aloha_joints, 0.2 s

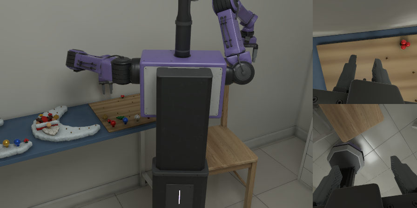R joints 160 -17 -29 108 48 -76 -15, 451 -348 344, 0 0 -100, 0 -100 0, 94. L joints 89 59 70 80 -76 -68 54, 591 408 83, 22 4 -97, 20 -98 1, 32. Torso joints 763. Base. Camera -1256 80 927, 89 2 -45, 2 -100 1
[1.546, 1.035, 1.226, 1.398, -1.326, -1.193, 0.949, 0.34, 2.799, -0.292, -0.500, 1.885, 0.829, -1.319, -0.254, 1.00, 0.763, 0.000, 0.000, 0.000]

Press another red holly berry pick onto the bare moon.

[1.525, 0.779, 1.204, 1.227, -1.367, -1.180, 1.267, 0.34, 2.800, -0.291, -0.500, 1.884, 0.830, -1.322, -0.252, 1.00, 0.761, 0.000, 0.000, 0.000]
